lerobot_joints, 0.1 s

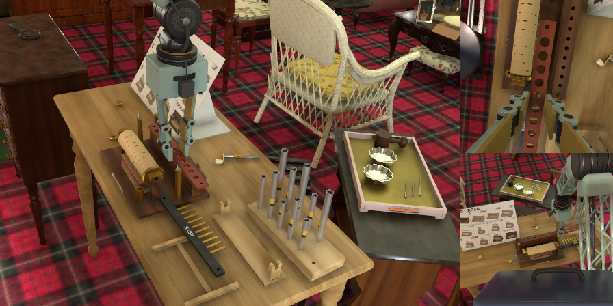R joints 7 37 113 -2 31 -95, 723 -97 956, -1 -2 -100, 100 -1 -1, 29. Torso joints 154. Camera 295 -1013 1648, 44 69 -57, 86 -50 7
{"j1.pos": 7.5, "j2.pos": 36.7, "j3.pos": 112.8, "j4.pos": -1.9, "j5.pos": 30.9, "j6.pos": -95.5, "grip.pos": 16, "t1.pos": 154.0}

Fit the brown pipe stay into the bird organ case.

{"j1.pos": 3.4, "j2.pos": 38.4, "j3.pos": 110.6, "j4.pos": 0.0, "j5.pos": 31.1, "j6.pos": -93.1, "grip.pos": 13, "t1.pos": 154.0}
